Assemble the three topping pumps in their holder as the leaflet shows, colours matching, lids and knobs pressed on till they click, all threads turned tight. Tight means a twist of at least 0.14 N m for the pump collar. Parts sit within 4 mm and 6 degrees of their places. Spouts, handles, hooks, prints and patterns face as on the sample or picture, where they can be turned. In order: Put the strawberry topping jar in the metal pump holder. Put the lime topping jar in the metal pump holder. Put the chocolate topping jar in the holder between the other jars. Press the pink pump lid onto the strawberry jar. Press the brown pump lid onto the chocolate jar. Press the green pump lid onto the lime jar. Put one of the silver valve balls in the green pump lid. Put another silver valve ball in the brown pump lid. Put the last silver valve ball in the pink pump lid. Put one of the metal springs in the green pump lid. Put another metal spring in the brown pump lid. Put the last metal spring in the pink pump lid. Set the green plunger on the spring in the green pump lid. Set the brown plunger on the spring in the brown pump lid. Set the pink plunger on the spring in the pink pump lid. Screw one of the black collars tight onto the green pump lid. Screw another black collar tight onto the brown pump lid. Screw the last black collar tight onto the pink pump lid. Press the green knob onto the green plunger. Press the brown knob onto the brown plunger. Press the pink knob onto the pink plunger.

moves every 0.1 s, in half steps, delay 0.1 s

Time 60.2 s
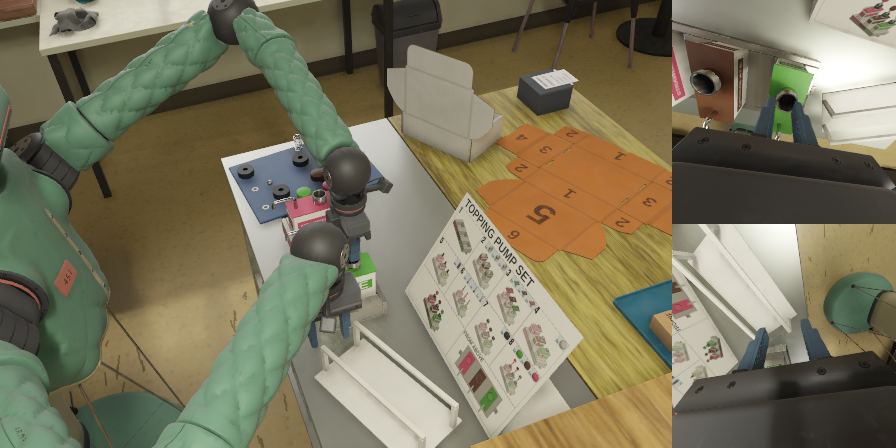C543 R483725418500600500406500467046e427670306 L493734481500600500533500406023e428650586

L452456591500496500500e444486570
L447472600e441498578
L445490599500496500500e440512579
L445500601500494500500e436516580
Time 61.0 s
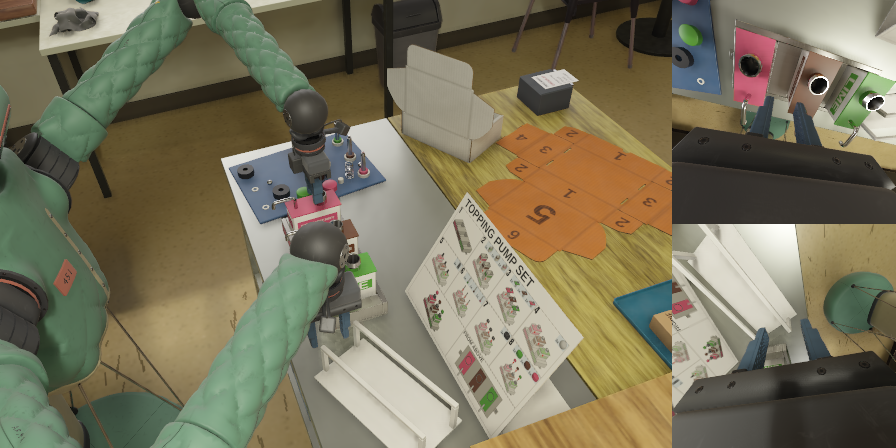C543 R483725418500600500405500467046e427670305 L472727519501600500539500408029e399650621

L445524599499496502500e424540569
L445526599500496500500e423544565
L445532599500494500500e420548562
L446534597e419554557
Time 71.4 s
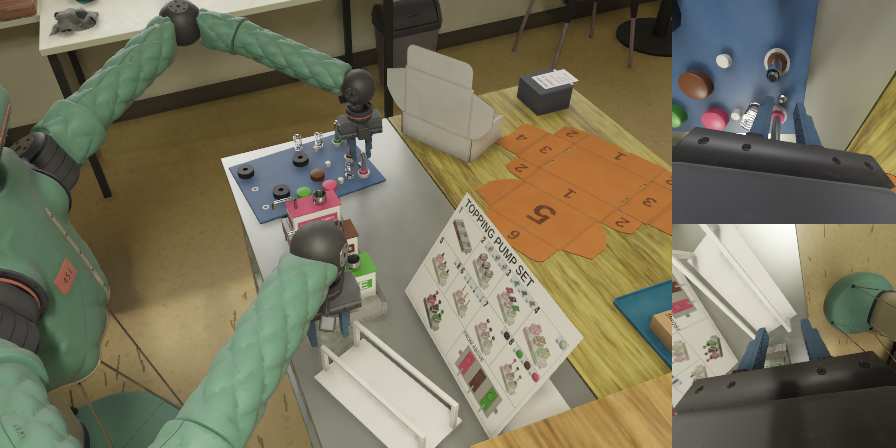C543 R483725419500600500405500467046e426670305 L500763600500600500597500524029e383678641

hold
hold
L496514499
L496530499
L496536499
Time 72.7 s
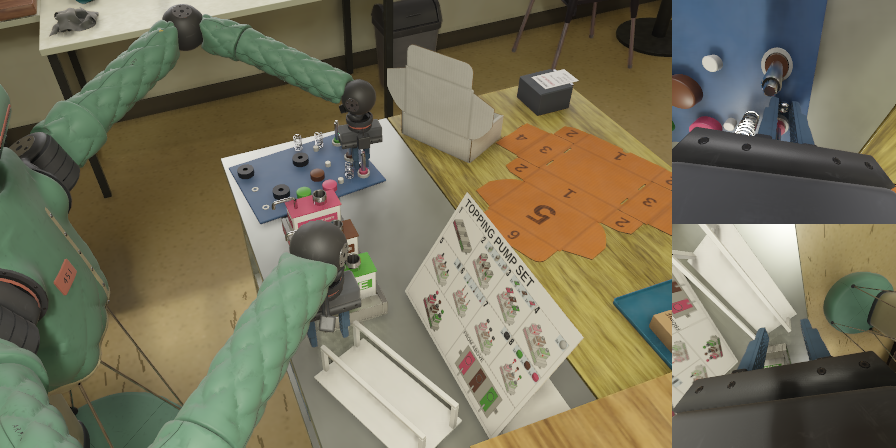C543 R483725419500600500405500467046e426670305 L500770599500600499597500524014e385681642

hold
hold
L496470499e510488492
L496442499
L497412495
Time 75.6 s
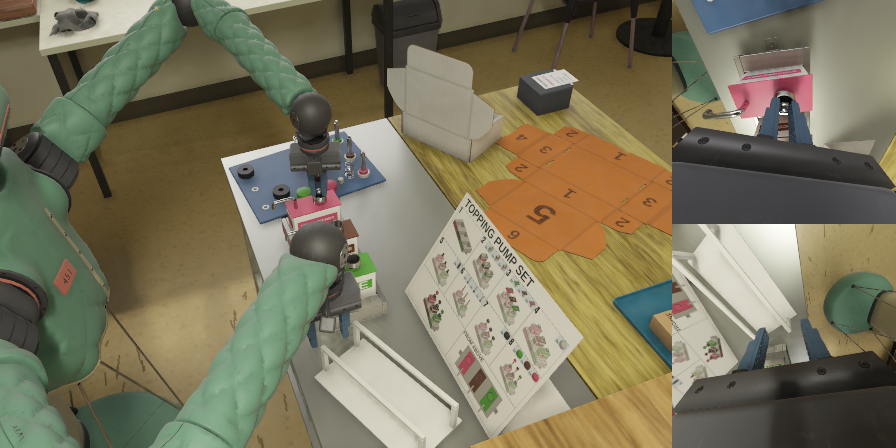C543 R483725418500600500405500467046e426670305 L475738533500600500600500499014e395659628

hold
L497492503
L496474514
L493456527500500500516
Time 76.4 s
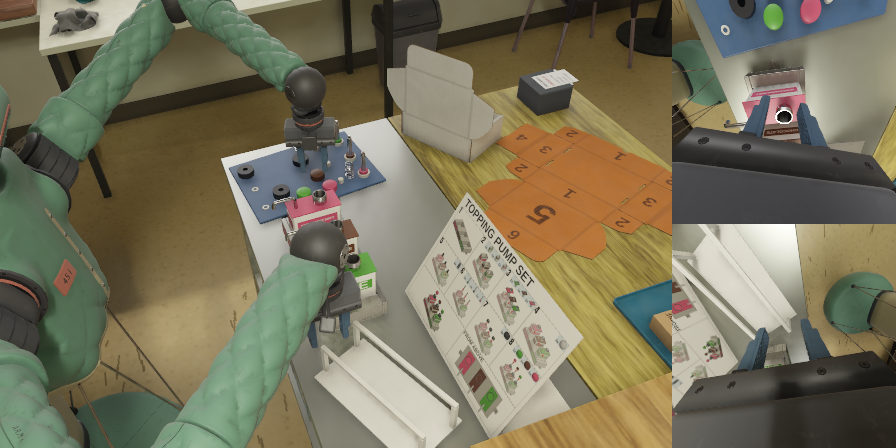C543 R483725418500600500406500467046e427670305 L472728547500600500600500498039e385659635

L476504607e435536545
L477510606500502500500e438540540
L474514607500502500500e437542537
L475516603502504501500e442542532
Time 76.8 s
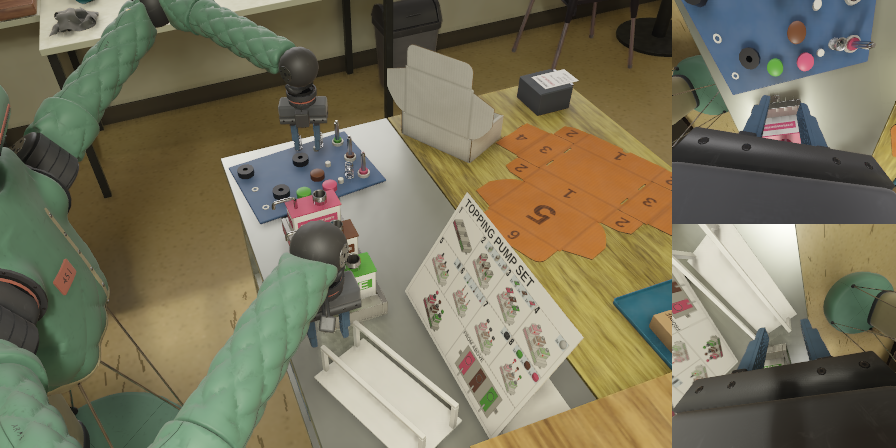C543 R483725419500600500405500467046e427670305 L467730570500600499600500496039e368666645

L475522605e443540529
L475526603500502500500e444538525
L476528599500502500500
L476534599502504501500
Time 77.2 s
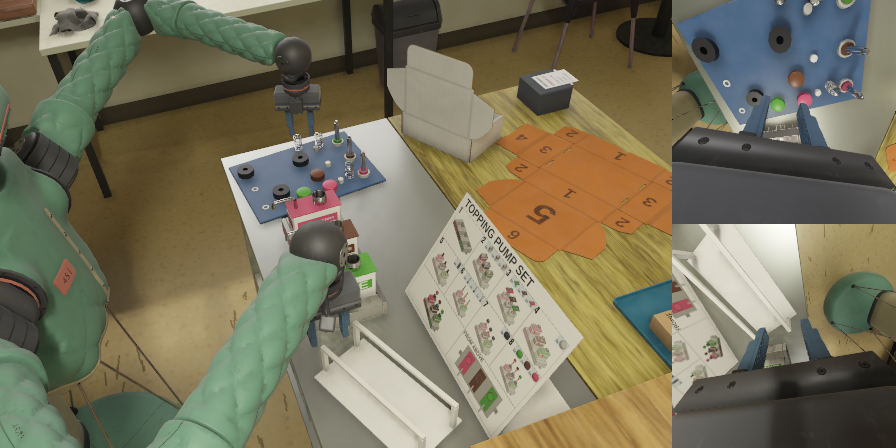C543 R483725419500600500405500467046e427670305 L462735592500600499600500494039e352675653

L477540597
L477544595500502500500
L479550590501502498500e465532509
L481556580e471528507
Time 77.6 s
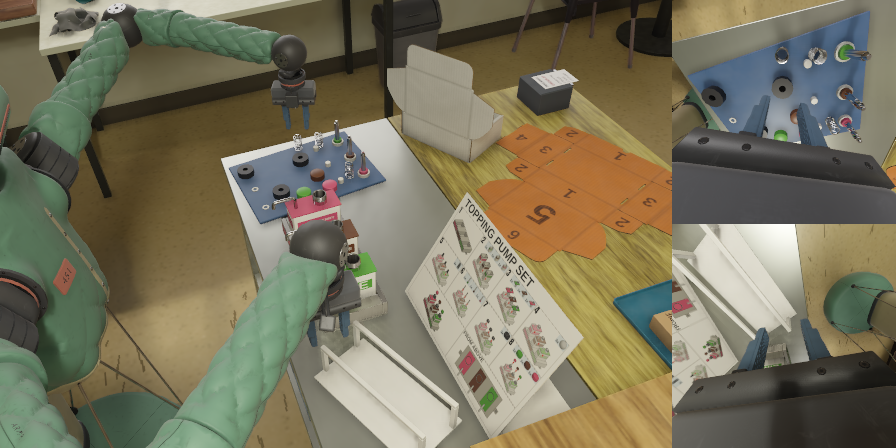C543 R483725419500600500405500467046e427670305 L457745614500600499600500492039e340685657

L486550554502502501500e489516503
L490544530
L496520507
L498504499
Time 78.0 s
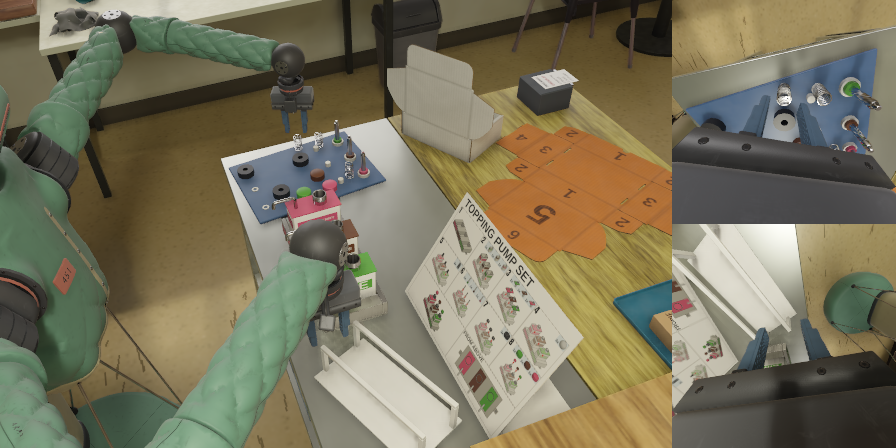C543 R483725419500600500405500467046e427670305 L455756624500600500600500491039e333690658

hold
hold
hold
L499512498
L499526498
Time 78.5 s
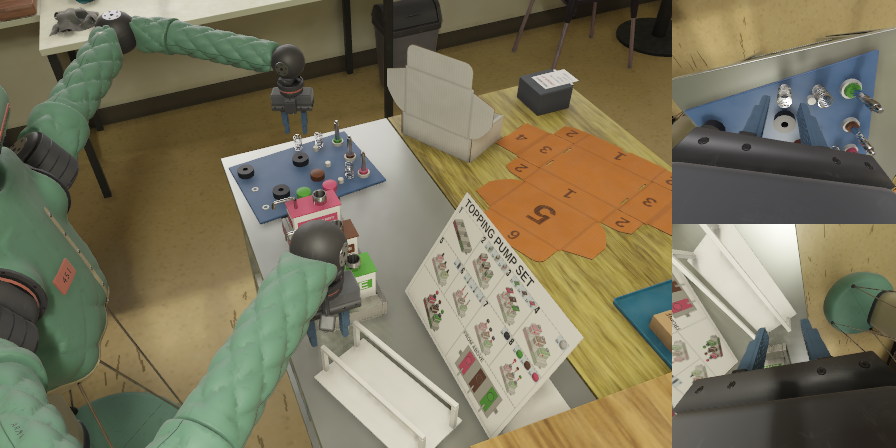C543 R483725419500600500406500467046e427670306 L455756624500600500600500491039e333690658

L501530498
L501522498
L499510498
L497500497
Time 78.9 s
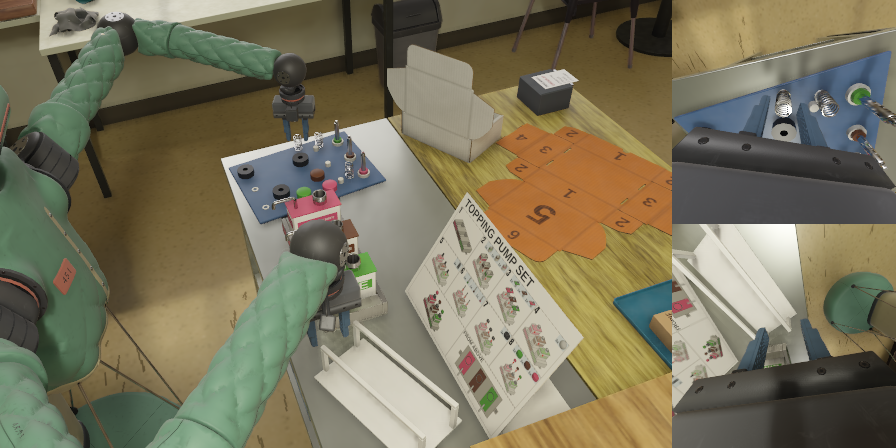C543 R483725419500600500406500467046e427670306 L455763624500600500600500491039e334691658

hold
L499496498501500498482
hold
L499496498500500500500
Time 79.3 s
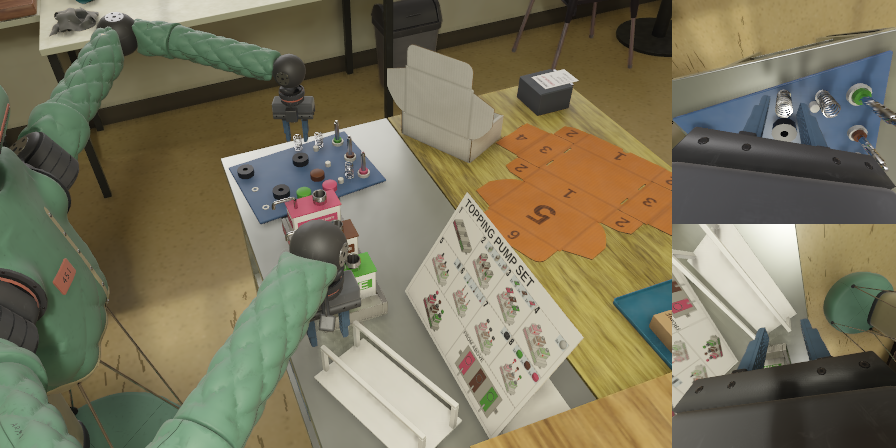C543 R483725419500600500405500467046e427670305 L455763624500600500600500491032e334692659

hold
hold
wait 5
L501472488
L505448472
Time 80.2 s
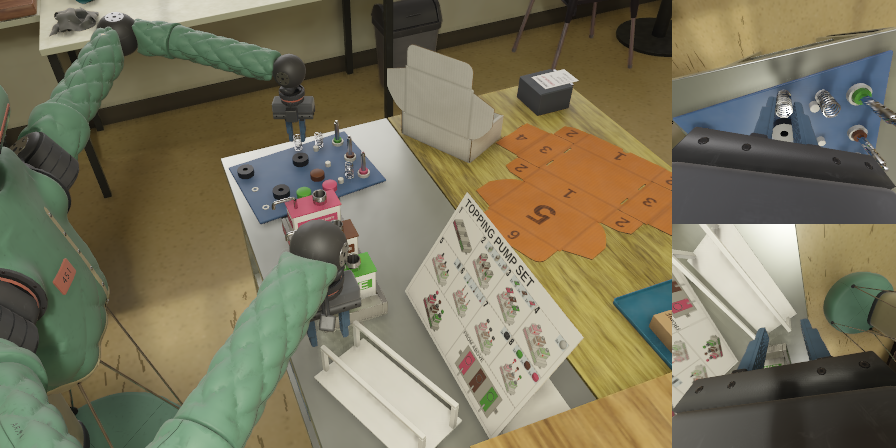C543 R483725419500600500405500467046e427670305 L455762624500600500600500491023e334692659

L512434447e535466493
L515434425500502500500
L521434410
L522446409500502500500
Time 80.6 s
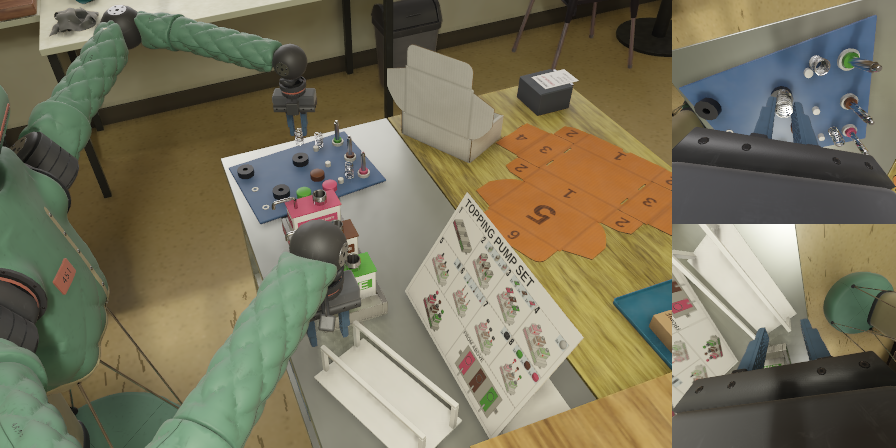C543 R483725419500600500405500467046e427670305 L458749612500600500599500490023e339686657

L525450403e574454478
L524452401500502500500e577448473
L524456399e578452471
L525458397500502500500e581456467
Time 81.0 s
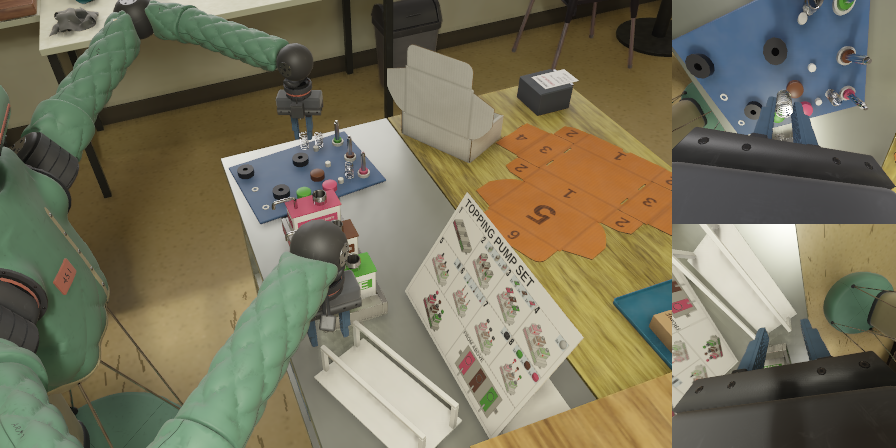C543 R483725419500600500406500467046e427670306 L464739591500600500599500489023e351677654

L524462399e582456463
L524464399500502500500e583458460
L524466399e581460457
L524468399498502499500e582462453
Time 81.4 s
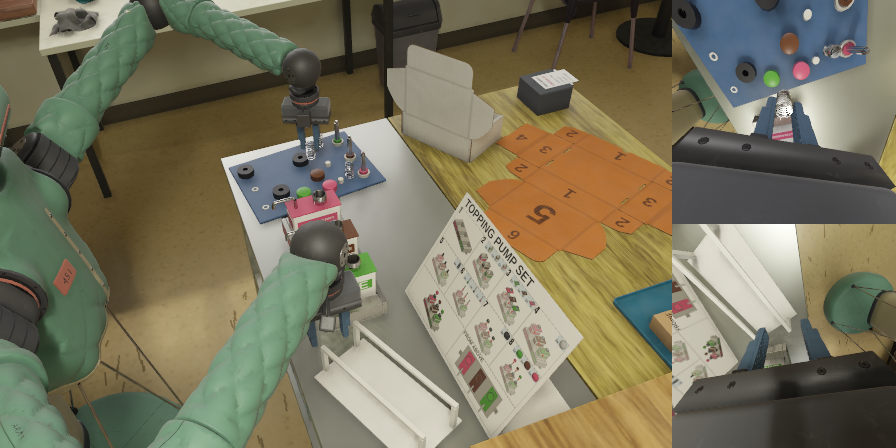C543 R483725419500600500406500467046e427670306 L469732570500600501599500487023e367668646

L525470397e584462447
L525472397498502499500e583464443
L525472397500502500500e584466439
L525474397500502500500e583470437
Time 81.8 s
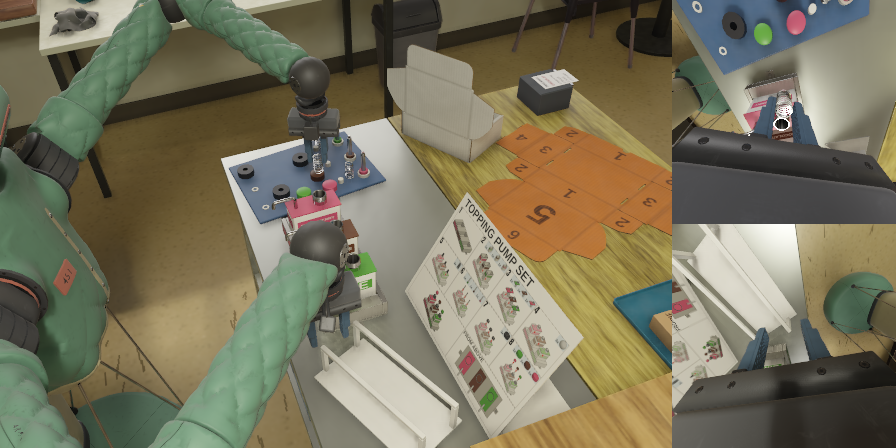C543 R483725419500600500406500467046e427670305 L475726548500600500599500486023e382659636

L525476395e582472432
L524480399498502499500e578476431
L525480397e577478427
L525482397500502500500e578482421
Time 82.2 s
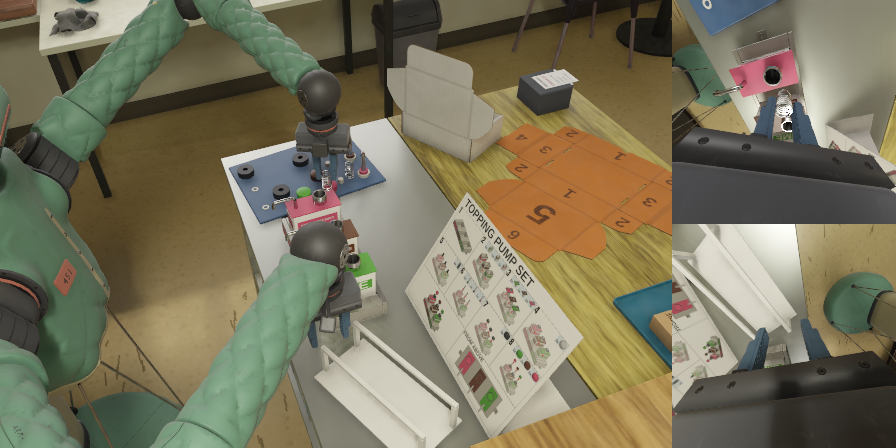C543 R483725418500600500406500467046e427670305 L481722525500600500599500485023e397652623

L527486397500502500500e574486420
L527488397e573488418
L525492395499502498500e572494415
L525500397e570500413
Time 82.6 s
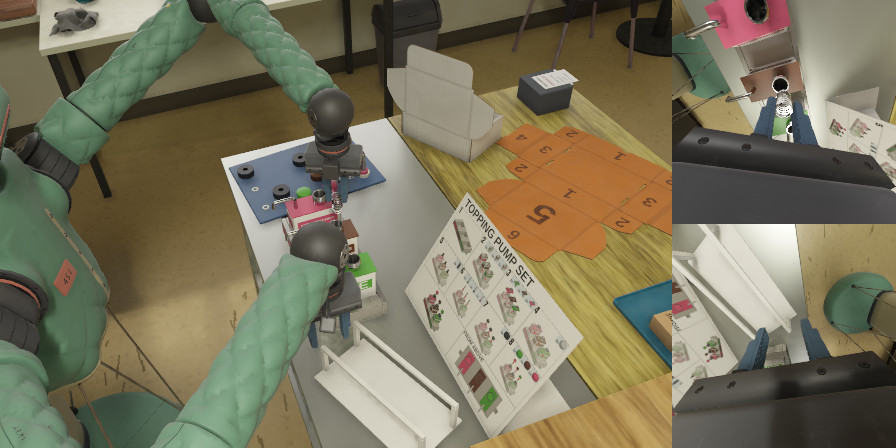C543 R483725418500600500405500467046e426670305 L487719503500600500599500484023e412647606

L524512401498502499500e566506414
L522520409
L515530434500502500500
L507534467
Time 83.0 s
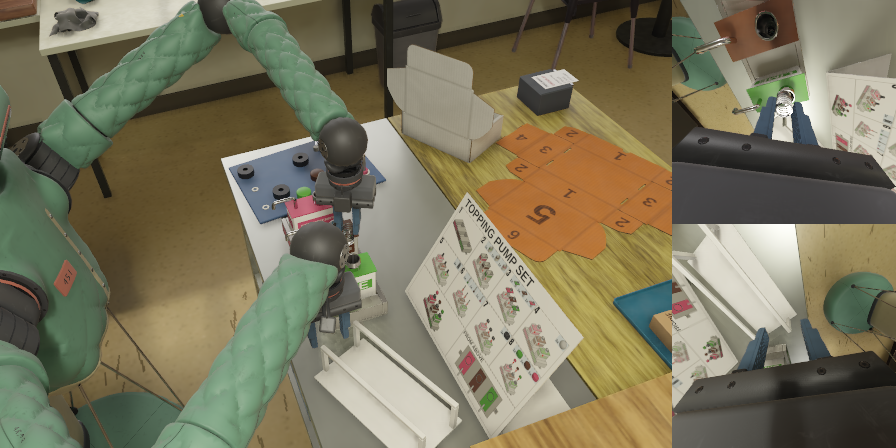C543 R483725418500600500406500467046e427670306 L493723482500600500598500482023e424646589

L501520490
hold
hold
L498498501
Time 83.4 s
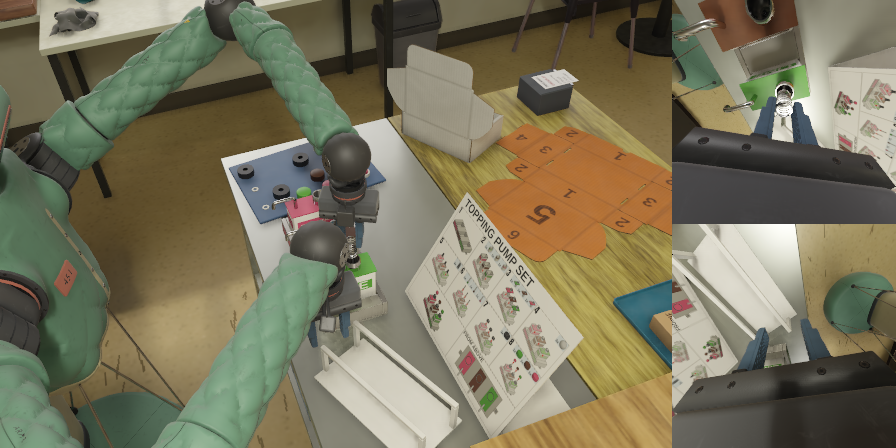C543 R483725419500600500406500467046e427669306 L493727479500600500598500482023e428648585

hold
hold
L497498503
L497498505
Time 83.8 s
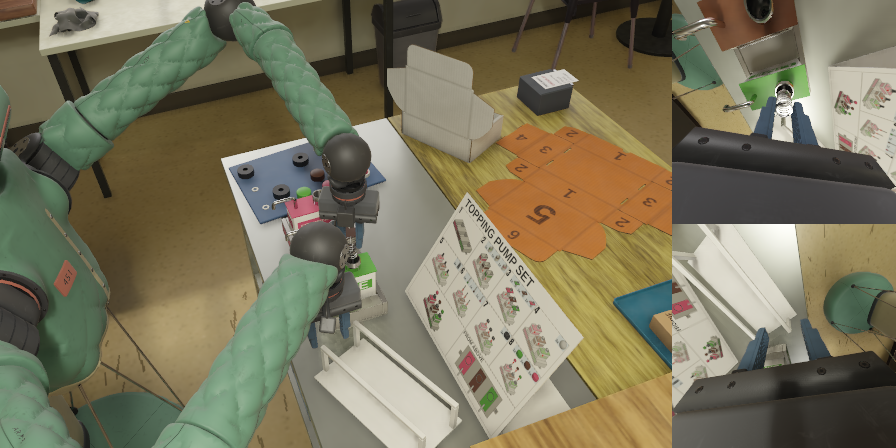C543 R483725418500600500405500467046e427670306 L493727479500600500598500482023e428648585

hold
hold
hold
L499508502
L500520500
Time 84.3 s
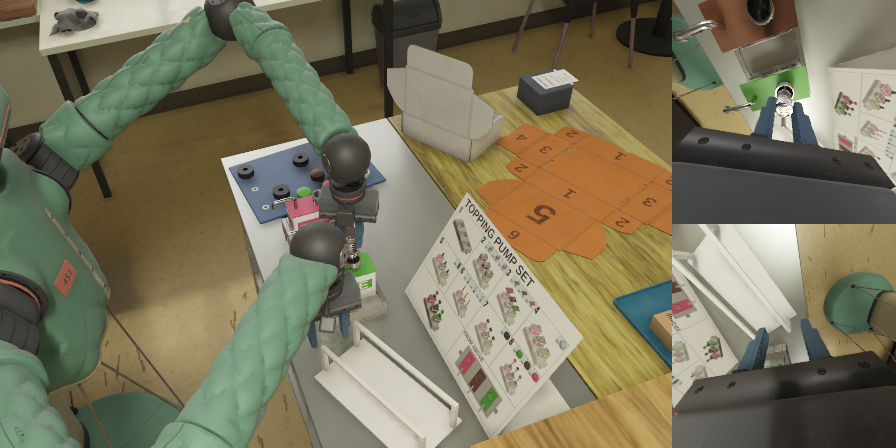C543 R483725418500600500406500467046e427670306 L493727480500600500598500482023e428648586

L498526499
L498528501
L497530503e514520493
L498530501e512516493
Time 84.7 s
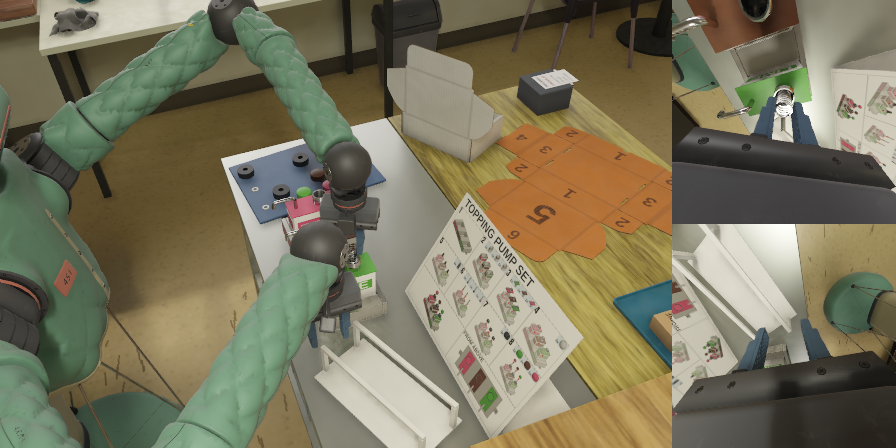C543 R483725418500600500405500467046e427670306 L494733479500600500598500482023e429651585

L498518501
hold
L498496501
hold
hold
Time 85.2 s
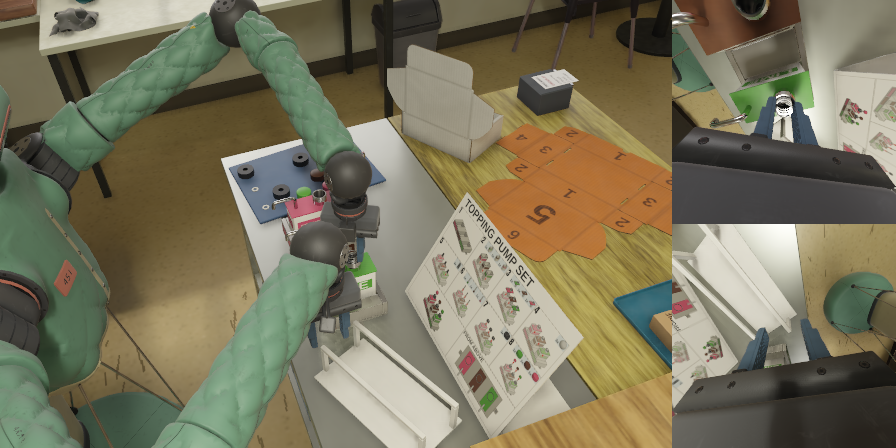C543 R483725418500600500405500467046e427670306 L494737479500600500598500482023e430652585

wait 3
L496496501
hold
L498496501
hold
L498498501501500498510
hold
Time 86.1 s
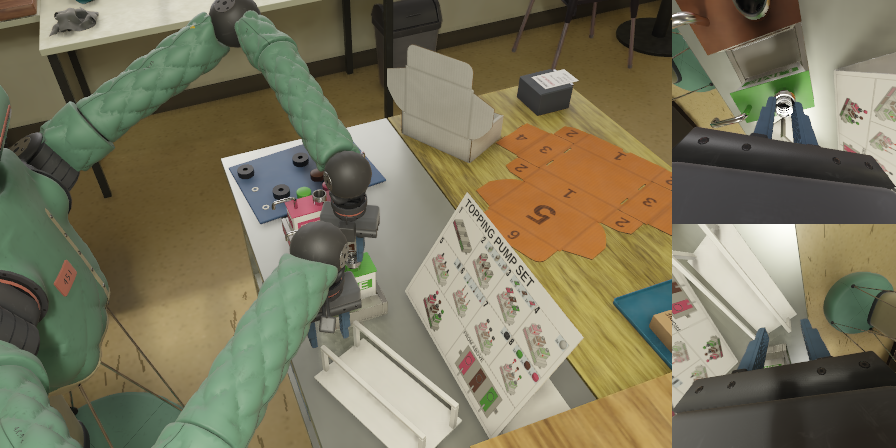C543 R483725418500600500405500467046e427670306 L494737479500600500598500482023e430652585

hold
hold
L496484509
L494464523
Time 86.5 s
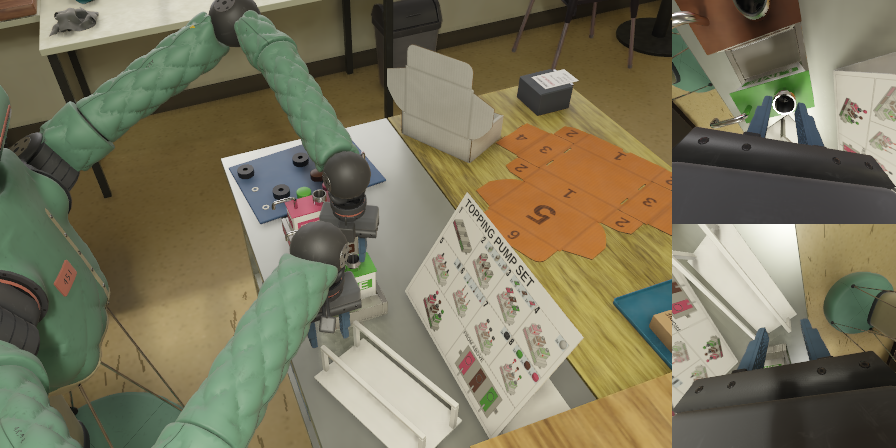C543 R483725418500600500406500467046e427670306 L493737479500600501598500482033e430652585

L491452551498500499506
L485452583e462498560
L481464605e452502572
L479478612e450510574
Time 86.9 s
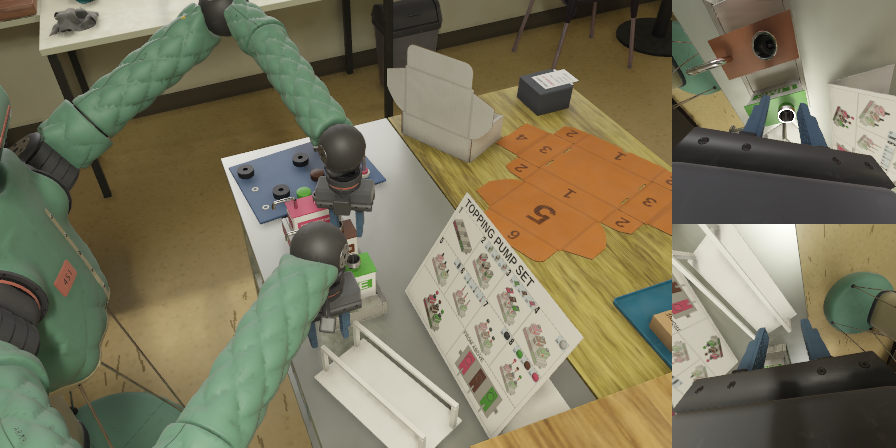C543 R483725419500600500406500467046e427669306 L491728492501600500598499482039e423649594

L481488613e448516571
L482492611e449522569
L482496611e447524567
L481498615e443526568
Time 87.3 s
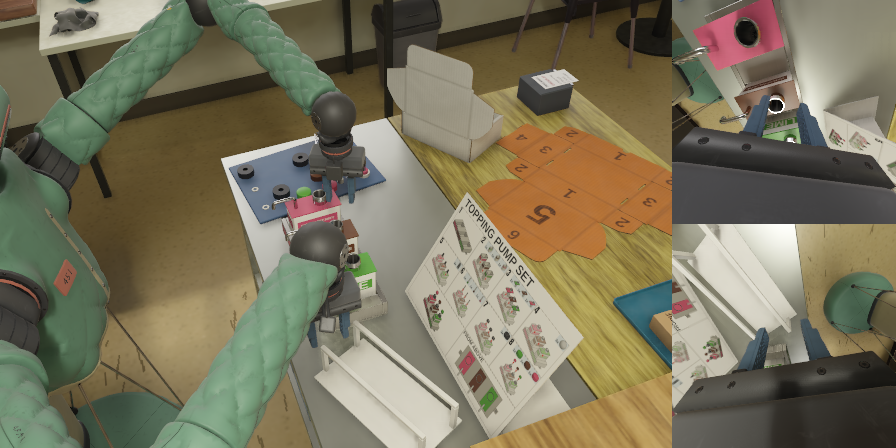C543 R483725418500600500405500467046e426670305 L488726516501600500598499482039e410651612

L479502614e445528562
L479504614e443530560
L479506612e442530555
L481510615e443534553
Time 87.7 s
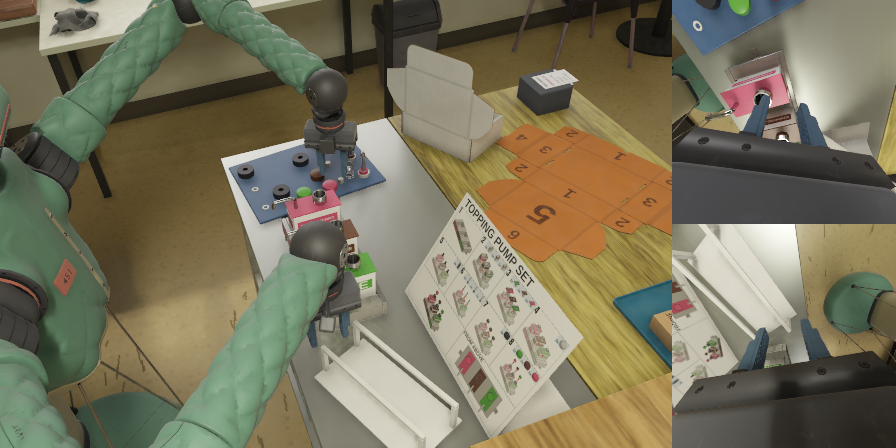C543 R483725419500600500406500467046e426670305 L484727541501600499598499482039e395656627

L480512615e444536549
L481514611e445534544
L481516613e446536540
L482516609e447538538
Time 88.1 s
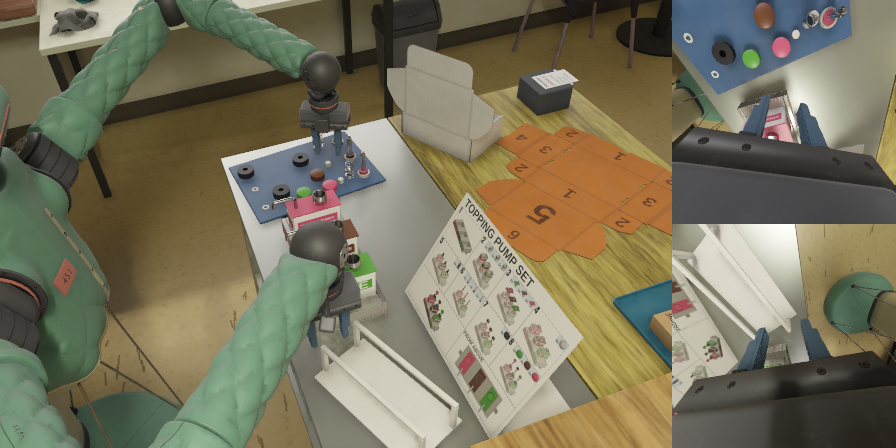C543 R483725419500600500405500467046e426670305 L480731565501600499598499482039e380663639

L480518610e448536534
L480520610e451534529
L482522609e452532527
L482526609
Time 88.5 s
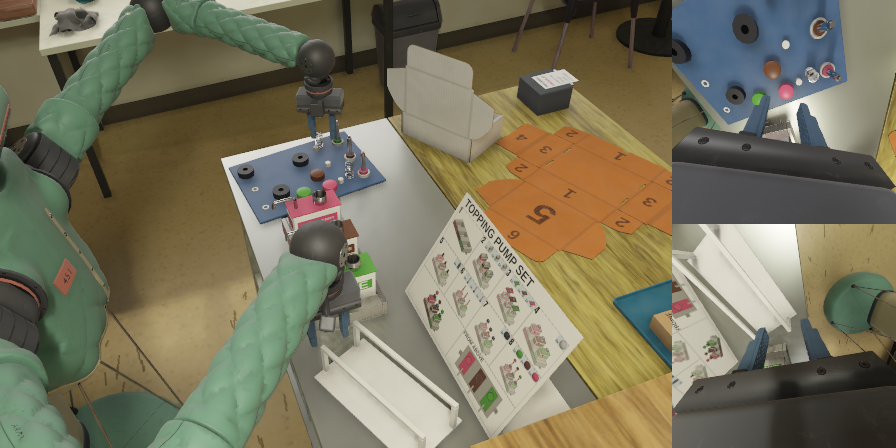C543 R483725419500600500405500467046e426670305 L476735589500600499598499482039e366670648

L481530605
L481536605
L482544601e467528514
L484550593
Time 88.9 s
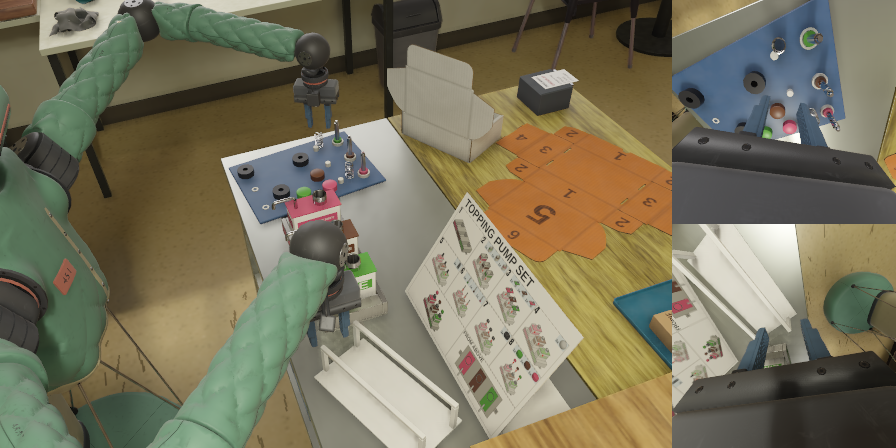C543 R483725419500600500405500467046e427670305 L472743612500600499598499482039e354679653

L487552573
L490550545
L494536521
L498514506
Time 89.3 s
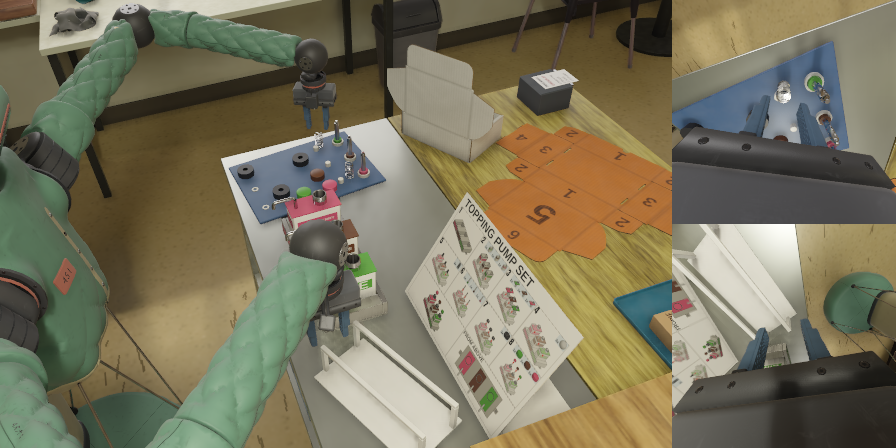C543 R483725419500600500405500467046e427670305 L470755626500600499598500482039e348685656

hold
hold
hold
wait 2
L499496496
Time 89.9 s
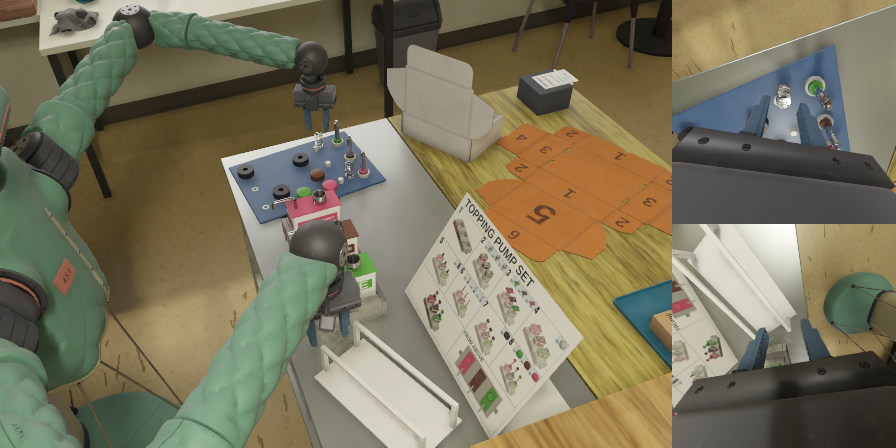C543 R483725419500600500406500467046e427670305 L470756626500600500598499482039e347686656

L500494494
hold
hold
hold
L496512499
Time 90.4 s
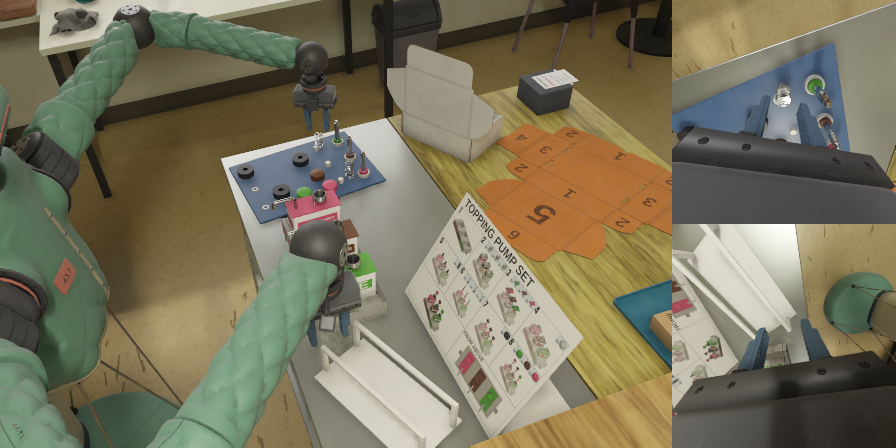C543 R483725419500600500405500467046e427670305 L470756626500600500598500482039e348685656

L496526501
L498530501e517500496
L498522499
L499510498
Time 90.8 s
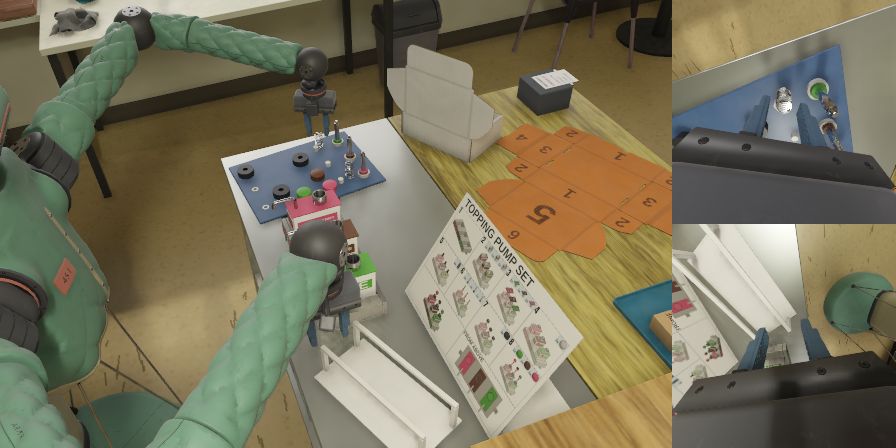C543 R483725419500600500405500467046e427670305 L470761626500600500598500482039e348686656

hold
L499496498
L499496498500500500482
hold
hold
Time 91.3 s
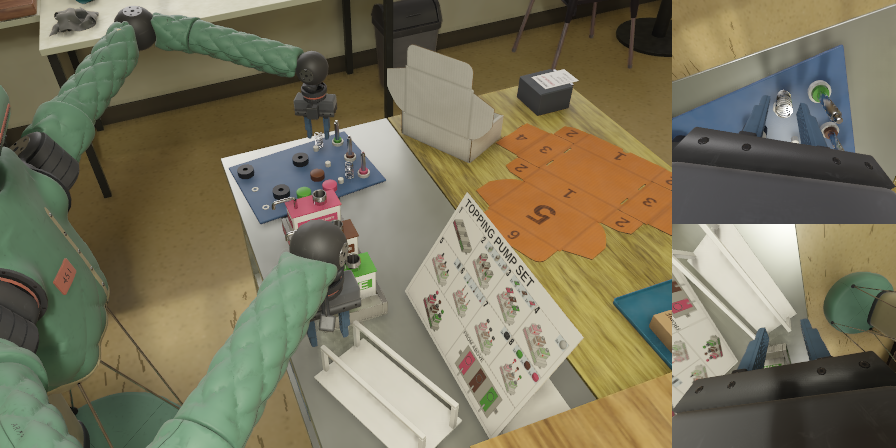C543 R483725419500600500405500467046e427670305 L470763626500600500598500482039e348687656

hold
hold
hold
L499470496
L499444487
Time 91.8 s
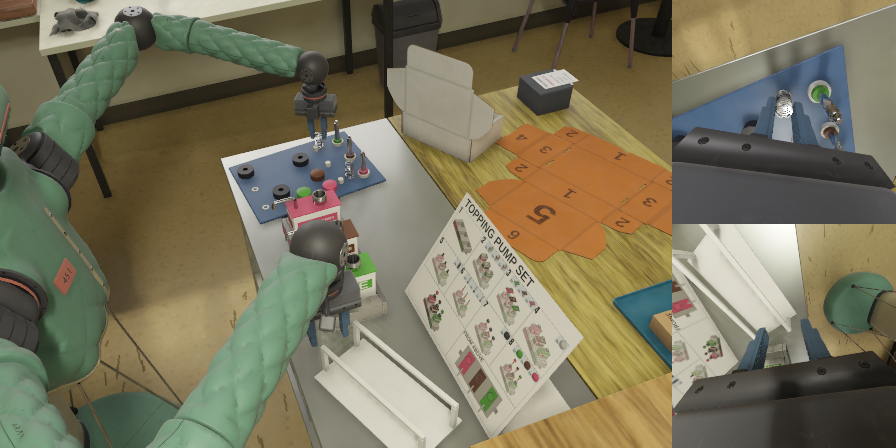C543 R483725419500600500405500467046e427670305 L470763626500600499598500482022e348687656

L501426465
L505420439e532466488
L509426420e541460484
L509434409e548464482
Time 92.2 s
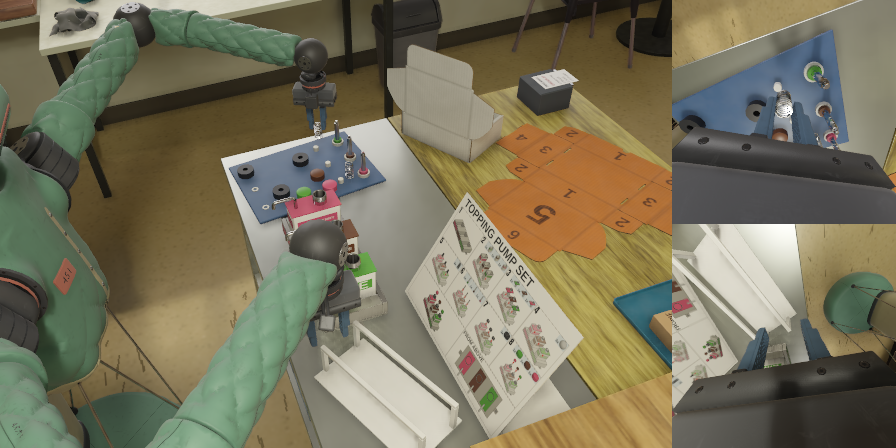C543 R483725419500600500405500467046e426670305 L471749619501600499598499482022e349683655

L509442403e553464479
L511448404e558464476
L510452399e561462472
L510456397e561462471
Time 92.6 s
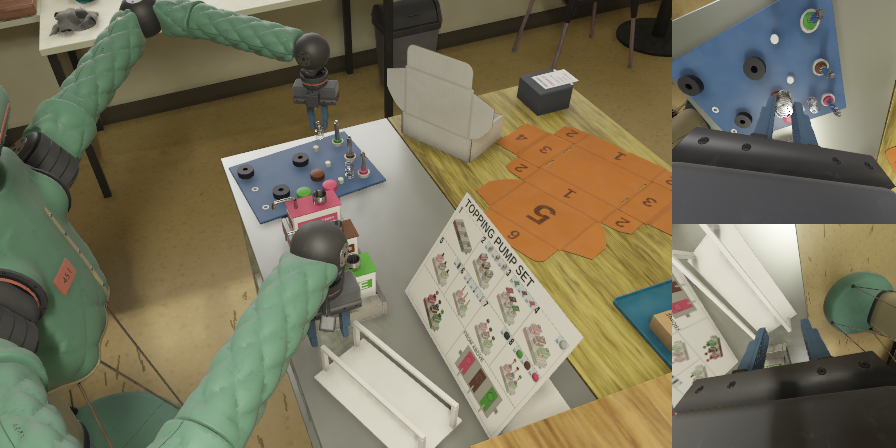C543 R483725419500600500406500467046e427670306 L473737600500600500598500482022e357675651

L511458395e564462467
L511462395e567462464
L511464395e568464462
L509466395e571468458
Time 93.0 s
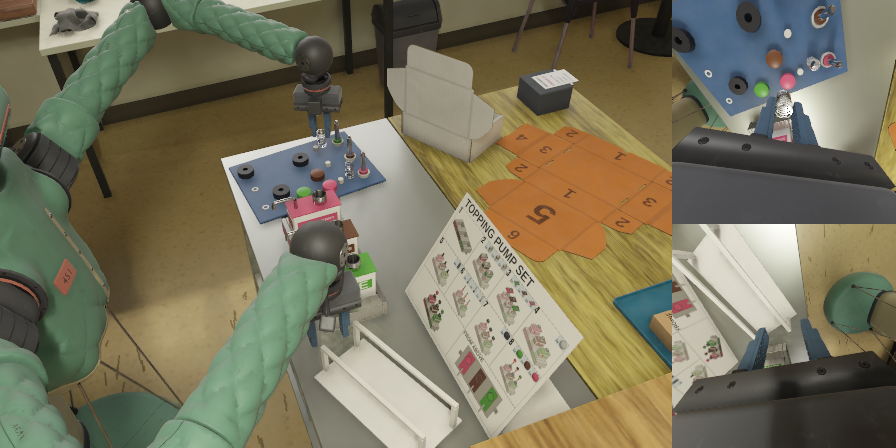C543 R483725419500600500406500467046e427670305 L476729578500600500598500482022e368666645

L509470395e572468455
L511472395e571466450
L511476393e574466445
L511478395e572470444
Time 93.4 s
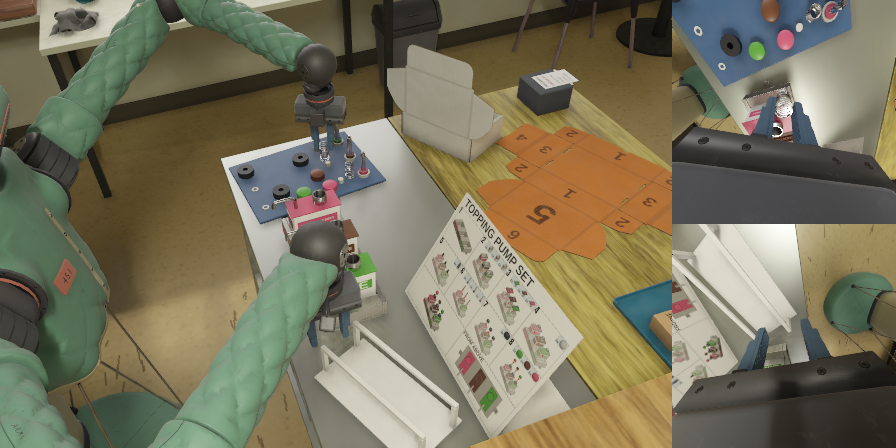C543 R483725419500600500405500467046e427670305 L479723555500600500598500482022e381658636

L511480395e573474441
L509486395e572476436
L509492393e573480434
L511496393e574484430
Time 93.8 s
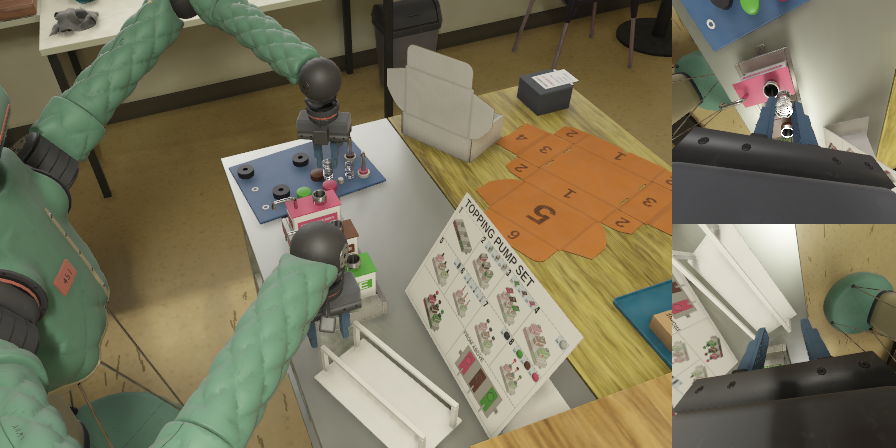C543 R483725419500600500405500467046e427670305 L481719533500600500598500482022e395651625

L510510397e574492430
L508524407e569500435
L506534437e553510454
L502536469e536518474
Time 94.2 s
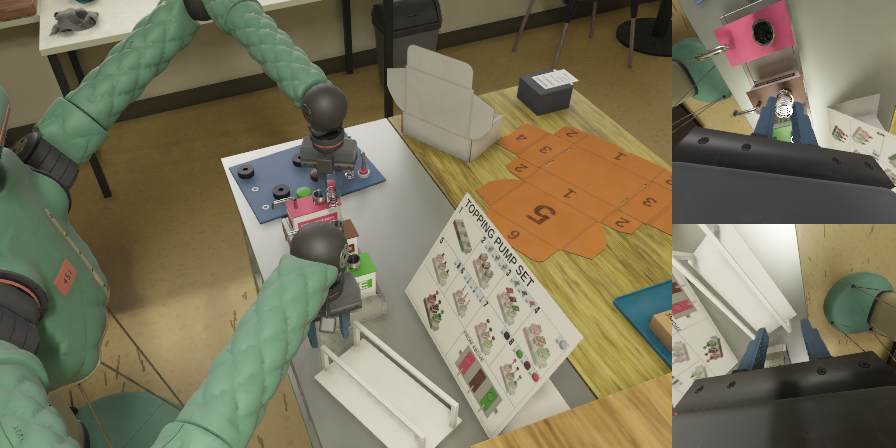C543 R483725418500600500405500467046e427670305 L484722510500600500598500482022e409648611

L498522491
L496506499
hold
hold
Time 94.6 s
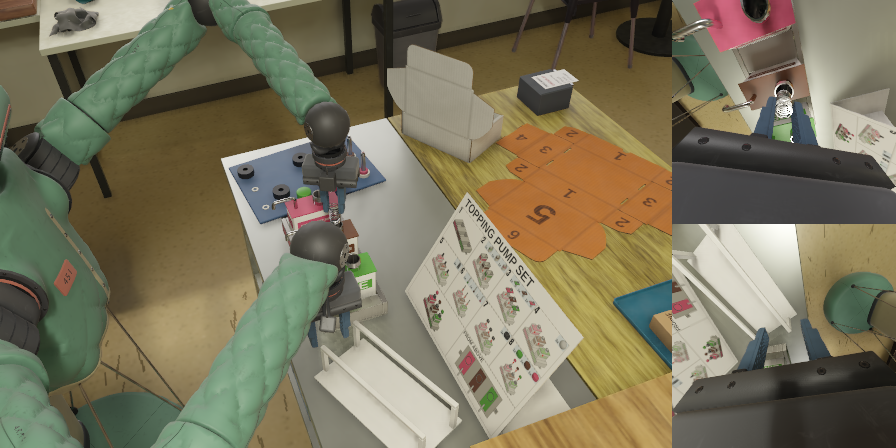C543 R483725419500600500406500467046e427670306 L485727506500600500598500482022e412649608

hold
hold
L498498506
L498498508
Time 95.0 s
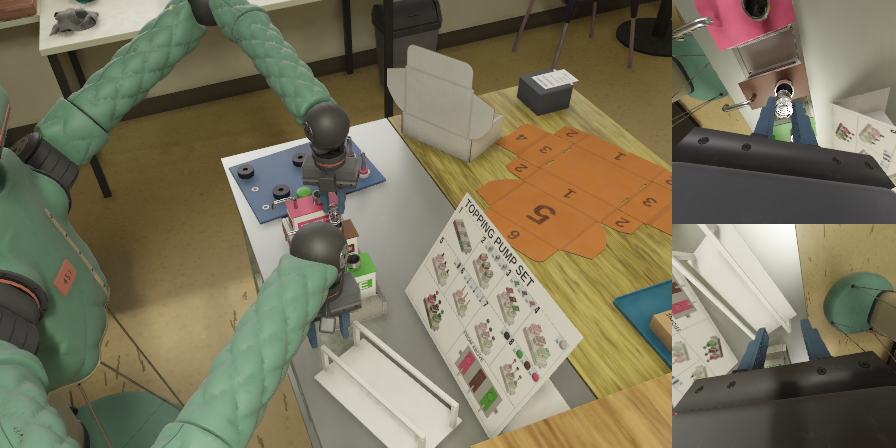C543 R483725418500600500405500467046e426670305 L485727506500600500598500482022e412649608

hold
hold
hold
L498508501
